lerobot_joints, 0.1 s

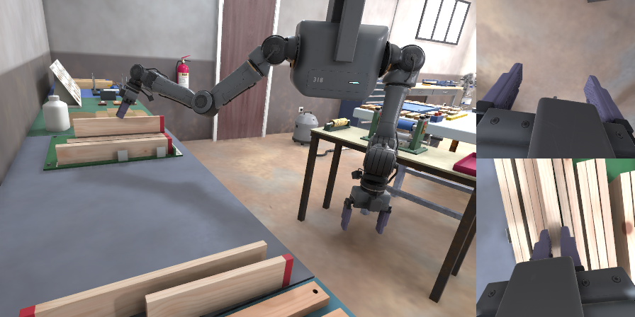R joints 7 44 113 70 -5 -92 -48, -28 -910 180, 25 -40 -88, -85 -53 0, 17. L joints 11 -6 -23 91 -3 -104 27, 460 53 26, 0 0 -100, 0 -100 0, 94. Torso joints 542. Base. Camera 1206 -301 489, -93 -4 -35, -7 99 7
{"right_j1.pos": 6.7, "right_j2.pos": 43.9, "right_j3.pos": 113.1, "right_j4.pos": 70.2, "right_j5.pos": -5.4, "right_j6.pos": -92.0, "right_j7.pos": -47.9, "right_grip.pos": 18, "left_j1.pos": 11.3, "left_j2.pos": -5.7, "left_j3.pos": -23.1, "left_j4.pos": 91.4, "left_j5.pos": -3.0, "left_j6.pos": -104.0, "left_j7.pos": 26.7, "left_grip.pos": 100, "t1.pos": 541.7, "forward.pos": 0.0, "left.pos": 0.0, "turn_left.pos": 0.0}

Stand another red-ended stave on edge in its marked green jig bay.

{"right_j1.pos": 6.9, "right_j2.pos": 42.8, "right_j3.pos": 114.2, "right_j4.pos": 69.5, "right_j5.pos": -5.8, "right_j6.pos": -89.8, "right_j7.pos": -48.7, "right_grip.pos": 0, "left_j1.pos": 11.3, "left_j2.pos": -5.7, "left_j3.pos": -23.1, "left_j4.pos": 91.4, "left_j5.pos": -3.0, "left_j6.pos": -104.0, "left_j7.pos": 26.7, "left_grip.pos": 100, "t1.pos": 541.7, "forward.pos": -0.1, "left.pos": 0.0, "turn_left.pos": 0.0}
